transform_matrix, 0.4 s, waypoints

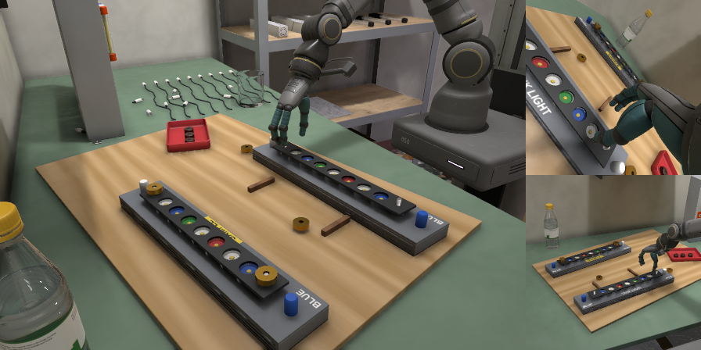R 533 -1 96, 0 1 -100, 93 36 1, 50, tips 13 8 105, 18 71 105, 3 71 105. Base. Camera 911 654 411, -38 -80 -47, -90 44 -3
matrix: -0.363 0.932 0.002 0.533 0.932 0.363 0.013 -0.001 0.011 0.007 -1.000 0.096; gripper: 0.050; thumb: 0.013 0.008 0.105; index: 0.018 0.071 0.105; middle: 0.003 0.071 0.105
base: 0.000 0.000 0.000

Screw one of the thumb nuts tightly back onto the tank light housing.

matrix: -0.598 0.801 0.003 0.568 0.801 0.598 0.004 -0.123 0.001 0.005 -1.000 0.086; gripper: 0.051; index: 0.018 0.070 0.105
